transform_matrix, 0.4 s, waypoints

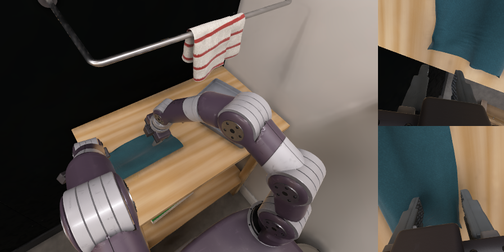R 538 -71 53, 35 7 -93, 94 -4 35, 56. L 533 148 70, 41 -1 -91, -91 2 -41, 35. Base. Camera 92 150 785, 45 -40 -80, -58 -81 8
right matrix: 0.013 0.937 0.348 0.538 0.997 -0.040 0.070 -0.071 0.079 0.346 -0.935 0.053; gripper: 0.056
left matrix: -0.027 -0.912 0.409 0.533 -1.000 0.023 -0.014 0.148 0.004 -0.410 -0.912 0.070; gripper: 0.035
base: 0.000 0.000 0.000

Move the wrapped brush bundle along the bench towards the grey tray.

right matrix: -0.003 0.986 0.169 0.482 0.972 -0.037 0.233 -0.007 0.236 0.164 -0.958 0.056; gripper: 0.078
left matrix: 0.017 -0.923 0.383 0.471 -1.000 -0.016 0.005 0.196 0.002 -0.383 -0.924 0.096; gripper: 0.043
